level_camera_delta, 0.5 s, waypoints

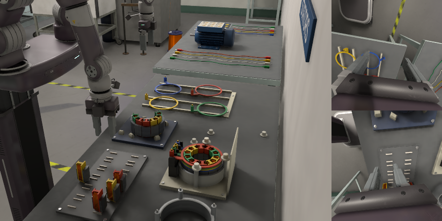R -201 587 992, 1 100 1, 98 -1 -19, 38. L -93 498 1669, 0 100 0, 30 0 95, 94. Base. Camera 687, 0 46 89, 100 1 0

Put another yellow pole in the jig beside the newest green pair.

R439509371499512501500 L500499499500500500500 B500500500
